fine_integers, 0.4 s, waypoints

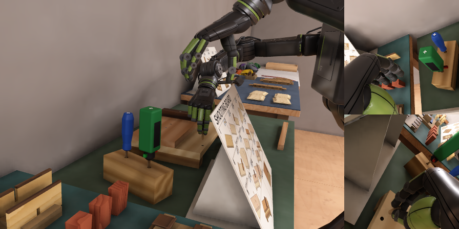R 459 104 107, 2 14 -99, 9 99 14, 0, tips 15 39 124, 24 54 125, 6 54 125, -10 41 63, -22 39 58. L 439 395 321, 1 0 -100, -98 -20 -1, 73, tips 15 -3 124, 21 -91 126, 4 -90 125, -13 -91 122, -27 -93 108. Base. Camera 399 1058 408, 17 -95 -26, -98 -19 7
45903,10423,10663,1443,31143,2210,0,1514,3928,12448,2364,5396,12544,648,5443,12515,-981,4099,6337,-2168,3932,5756,43943,39542,32117,-24301,19805,-55,7257,1506,-298,12446,2099,-9074,12581,390,-9037,12513,-1287,-9079,12161,-2735,-9257,10792,0,0,0

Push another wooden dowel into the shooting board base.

45645,9965,9712,1449,31145,2206,0,1478,4210,12458,2392,5274,12479,644,5352,12471,-985,4059,6368,-2149,3930,5798,43960,39548,32102,-24302,19803,-45,7284,1461,-278,12439,2096,-9091,12579,394,-9034,12513,-1285,-9094,12161,-2726,-9290,10834,19,7,-2
